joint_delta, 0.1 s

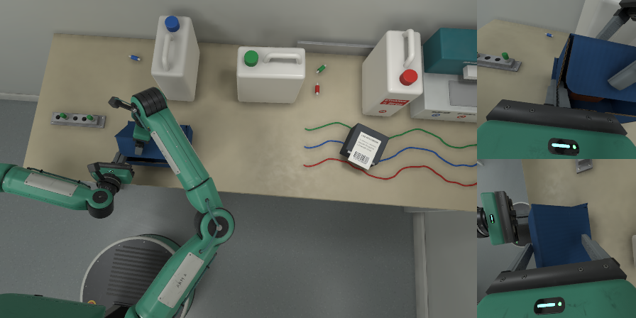R joints 85 30 -66 72 -76 103 -45, 670 -156 976, -22 36 -90, 97 6 -22, 101. L joints 95 5 -103 104 -149 94 106, 626 -83 926, 88 5 -46, 5 -100 -1, 3. Torso joints 519. Base. Camera 454 -518 1883, 20 4 -98, 13 -99 -2

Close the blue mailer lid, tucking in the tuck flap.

R498483493462501510485497 L501499499501496502502502 B500500500
